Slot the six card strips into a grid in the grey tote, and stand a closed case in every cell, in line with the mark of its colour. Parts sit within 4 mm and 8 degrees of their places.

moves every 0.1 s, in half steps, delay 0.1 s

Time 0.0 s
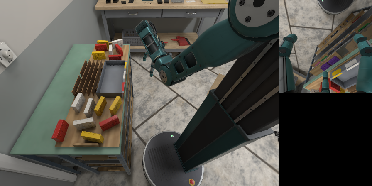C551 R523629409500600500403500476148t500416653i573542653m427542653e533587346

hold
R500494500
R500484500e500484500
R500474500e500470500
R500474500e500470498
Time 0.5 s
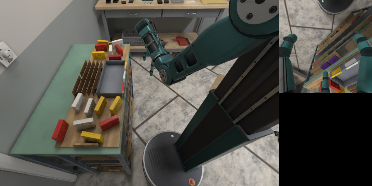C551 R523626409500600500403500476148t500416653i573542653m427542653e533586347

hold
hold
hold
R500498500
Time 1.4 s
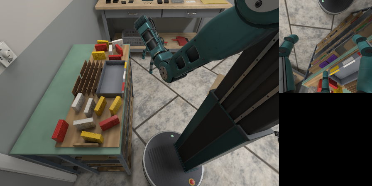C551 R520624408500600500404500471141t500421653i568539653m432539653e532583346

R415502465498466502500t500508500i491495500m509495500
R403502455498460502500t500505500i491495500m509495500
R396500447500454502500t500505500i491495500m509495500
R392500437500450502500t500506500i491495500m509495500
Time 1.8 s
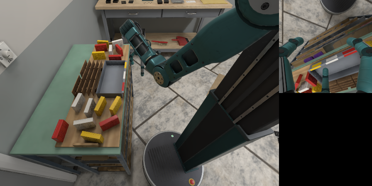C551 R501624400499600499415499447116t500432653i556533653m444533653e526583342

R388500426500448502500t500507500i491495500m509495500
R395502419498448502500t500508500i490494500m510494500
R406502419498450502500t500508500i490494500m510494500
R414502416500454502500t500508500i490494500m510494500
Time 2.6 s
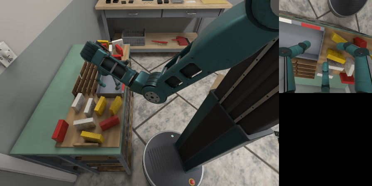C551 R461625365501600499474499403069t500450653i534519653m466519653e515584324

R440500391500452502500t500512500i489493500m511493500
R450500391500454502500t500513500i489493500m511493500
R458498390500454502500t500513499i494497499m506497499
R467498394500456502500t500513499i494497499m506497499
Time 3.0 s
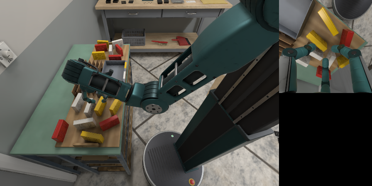C551 R449624341500600499510499400039t500465653i521512653m479512653e513585314

R474500401500460500500t500513500
R482500415500466500500t500502499i495497498m505497498
R486500434500474502500t500509495i483490492m517490492
R493500462500486502500t500503500i500500501m501500500
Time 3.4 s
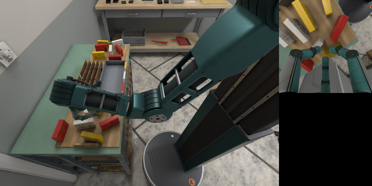C551 R443624321500600500537500407023t500477652i516509651m484509651e513585307

Rt500509498i494496497m506496497
Rt500515494i487493491m513493491
R500500502498500500500t500499502i505503502m494503503
hold
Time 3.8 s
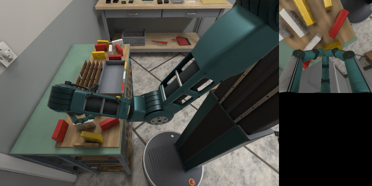C551 R443624318500600500541500409000t500490647i506504647m494503647e513586305

hold
B499500503
B498500508
B496500515
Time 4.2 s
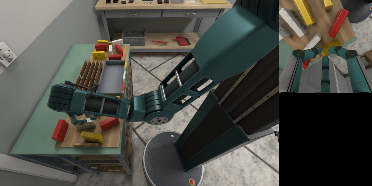C551 R443624318500600500541500409020t500481653i516509652m484509652e513586305

B495500522
R502498498 B493500529
B491500535
B489500541
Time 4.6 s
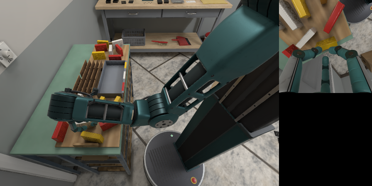C551 R445624309500600500547500412021t500481653i516509652m484509652e516586302

B488499547
R502500498 B487499552
R500500498 B486499556
B484499561
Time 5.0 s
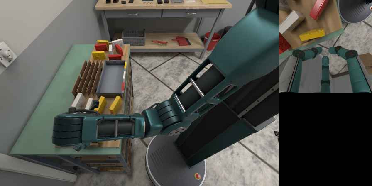C551 R452624293500600500560500420021t500481653i516509652m484509652e523586296

B483499566
B482499571
B481499574
B480499578
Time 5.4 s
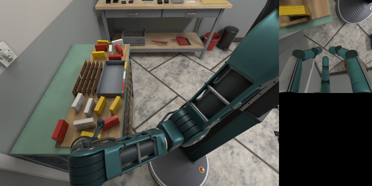C551 R465624272500600500574500433021t500481653i516509652m484509652e533586289

B479498581
R502500500 B479498583
B478498583
R500500500 B478498584
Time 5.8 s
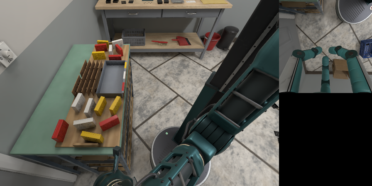C551 R487624250500600500588500453021t500481653i516509652m484509652e548586284

B478498586
B478498587
B478498586
B478498585
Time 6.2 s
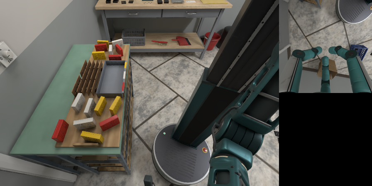C551 R514624234500600500597500477021t500481653i516509652m484509652e564586282

B478498584
B479498582
B479498580
B480498578
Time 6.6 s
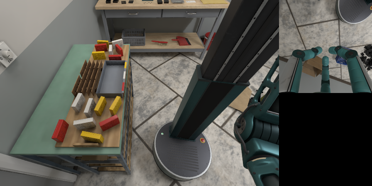C551 R543624226500600500600500502021t500481653i516509652m484509652e581586285

B481498574
B482498571
B483498566
B484498562
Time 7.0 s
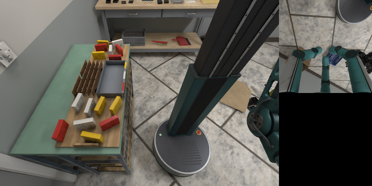C551 R571624225500600500597500524021t500481653i516509652m484509652e594586291

B485499557
R498500500 B487499553
B488499548
R498500500 B490499542
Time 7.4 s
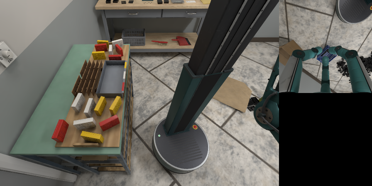C551 R591624228500600500592500540021t500481653i516509652m484509652e604586297

B491499536
B493499530
B494499523
R498500500 B496499517
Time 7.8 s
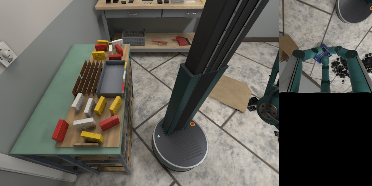C551 R603624231500600500587500549021t500481653i516509652m484509652e609586302

B497499511
B498499504
B495499495
B488499484
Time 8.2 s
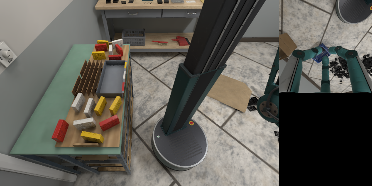C551 R605624233500600500586500551021t500481653i516509652m484509652e610586304

B479500471
R495496505 B471500457
R493496507 B463501445
B455502435
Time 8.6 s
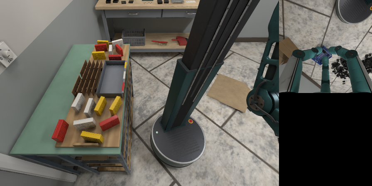C551 R593625241500600500590500544021t500481653i516509652m484509652e604586311

B449504426
B445504420
R499498504 B441505418
B438506416
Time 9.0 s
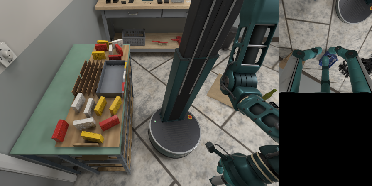C551 R562624266500600500597500526021t500481653i516509652m484509652e589586330

B436506413
B436506415
B436507417
B439506421
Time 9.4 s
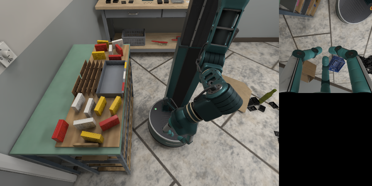C551 R533624304501600500600499501021t500481653i516509652m484509652e575586359

B443506428
B447505435
B452504442
B459504452
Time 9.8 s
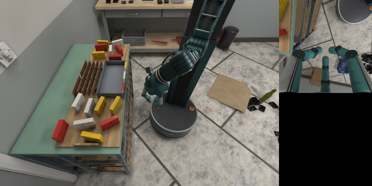C551 R516624342500600500598499479021t500481653i516509652m484509652e568586388

B467503460
R501502494 B475503471
B483502483
B492502493
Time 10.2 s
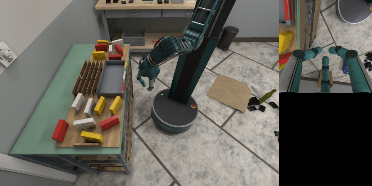C551 R511624364500600499595500468021t500481653i516509652m484509652e568586406

R499502494 B501502494
R499502494 B509502485
B517501469
R496502497 B525501453
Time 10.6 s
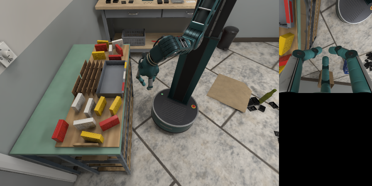C551 R509624364500600500594500467021t500481653i516509652m484509652e568586407

R496502501 B533500440
B539499429
R496502499 B543498420
B547497414
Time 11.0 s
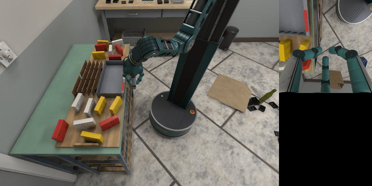C551 R489624367500600500588500453021t500481653i516509652m484509652e555586401

B550496409
B551495409
B551495410
B549495417
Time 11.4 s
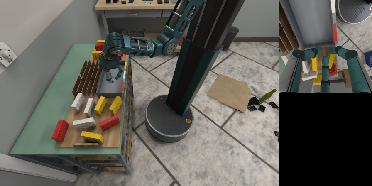C551 R460624379500600500575500434021t500481653i516509652m484509652e532586396

R500500502 B546495422
B542495431
B536496441
B529497454
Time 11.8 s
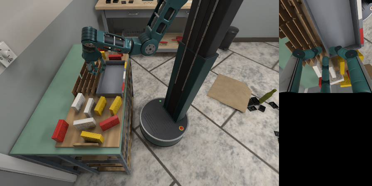C551 R436625395500600500559500419021t500481653i516509652m484509652e510586397

B522497467
R504498499 B514498481
hold
R505496497
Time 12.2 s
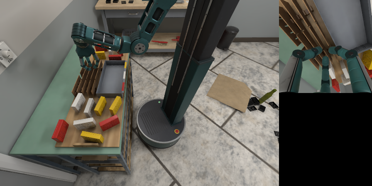C551 R427625403500600500551499414021t500481653i516509652m484509652e500586399

hold
hold
hold
hold
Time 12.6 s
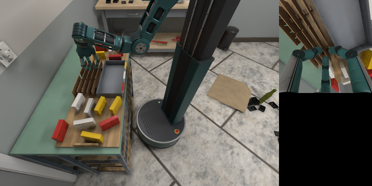C551 R428624403500600500552500414021t500481653i516509652m484509652e499586398

R498502500
hold
hold
hold
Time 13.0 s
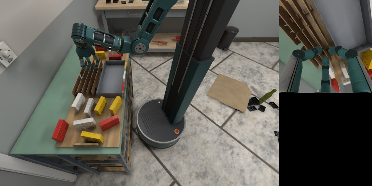C551 R428624403500600500552500414021t500481653i516509652m484509652e499586398

R500500502 B500500500
R498502512500502500500
R498508522500504500500
R499528528500504500500
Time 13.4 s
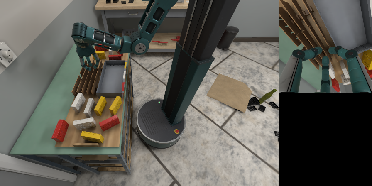C551 R428625404500600500551500414021t500481653i516509652m484509652e499586399

R500546531500504500500
R500558522
R500558512
R501548504
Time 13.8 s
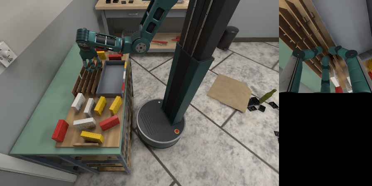C551 R428635409500600500549499413021t500481653i516509652m484509652e501586401

R502532502
R500516500
hold
R500500500
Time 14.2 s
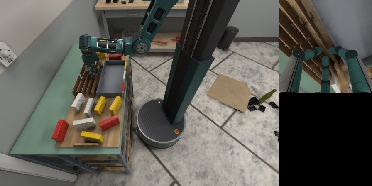C551 R428641410500600500549500413021t500481653i516509652m484509652e502587401

hold
R500502500t500504500i498499501m502499500
R500518500500502500500t500506500i496498501m504498500
R500534500i496498500m504497500
R500528500t500506500i495497500m505497500
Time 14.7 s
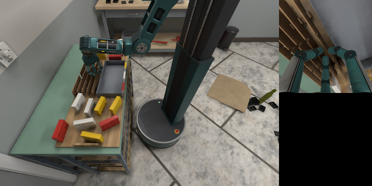C551 R428643410500600500548500413015t500485653i514508653m486508653e502587401

R500510500502500500500i495497500m505497500
Rt500503498i496498498m503498498
R500498500t500507496i491495495m508495495
Rt500508495i490494493m509495494
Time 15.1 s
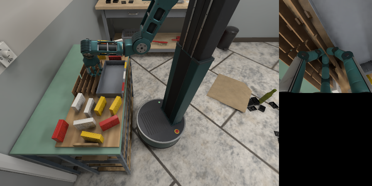C551 R428646410500600500548500412006t500489652i510506653m490506652e502587401

Rt500508496i489494494m509495495
R498490500t500511494i484491490m513493492
R500478500t500512494i483490489m514492491
R500460500
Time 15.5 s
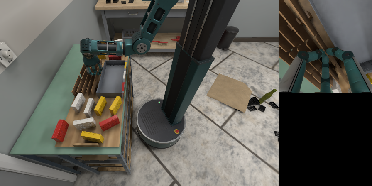C551 R428644410500600500548500412001t500492651i510505652m493504650e502587401

R506450501m512493492
R533456500499500496500t500510495i484491490
R561472500500500492500t500509495i485491491m511494493
R565488498500500492500m510494494
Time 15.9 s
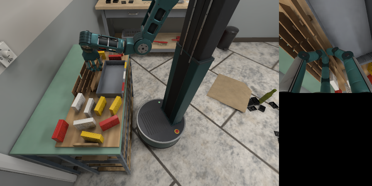C551 R432635410501600500548499412000t500493651i510505652m494504650e503588401

R551498498499500494500t500508496i486492492m509495495
R533504500t500507496i487492492
R514504501
R504502501500500498500i488493493m508495495
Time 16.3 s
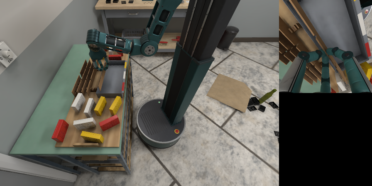C551 R442635410505600500548498413001t500493651i510506652m494504650e511591402

Rt500506496m507496495
Rt500506497
Rm507496496
R500502500t500508496i486492492m510494494
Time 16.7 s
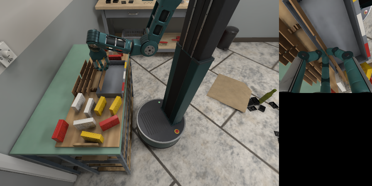C551 R442635410505600500548497413001t500492651i510506652m493504650e512591402

R500506500496500497500i486492491
R500510502493500497500i486492492
R498518502i487492492m509495495
R500526502
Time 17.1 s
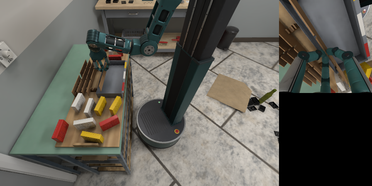C551 R442636410507600497548494413001t500493651i510506652m494504650e511591402

R502524502
R502518502t500507496i488493493m508495495
R500518500502500500500
R500524498506500501500
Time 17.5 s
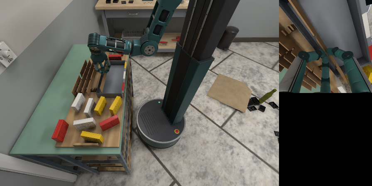C551 R442641410507600497548494413001t500493651i510506652m494504650e512591403

R500528498t500506497m508496495
R500530500504500501500
R500526502
R500520500
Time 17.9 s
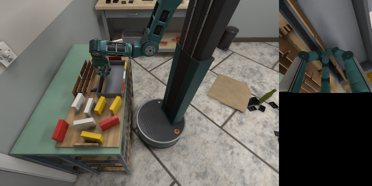C551 R442647410507600500548497413001t500493651i510506652m494504650e512591402

R500512500
hold
hold
hold
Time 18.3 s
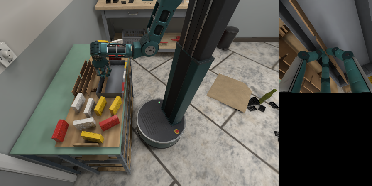C551 R442649410507600500548497413001t500492651i510506652m494504650e512591402

R500498500t500505497i490494494m506497496
Rt500499499i496498497m500500499
R500498500t500491501i504502500m493504502
Rt500489501i506504500m490506502
Rt500489502i507504501m490506503
R500498500t500495501i505503501
